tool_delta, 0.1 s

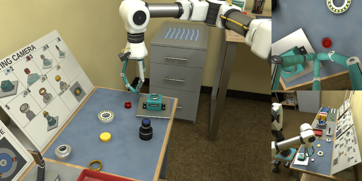R -2 501 816, 0 100 -1, -43 0 90, 0, tips 0 -7 200, 5 3 201, -5 3 201. Base. Camera 582, 0 52 85, 100 0 0

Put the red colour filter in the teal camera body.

R501501500500500500505t500496500i505503499m495503499 B500500500
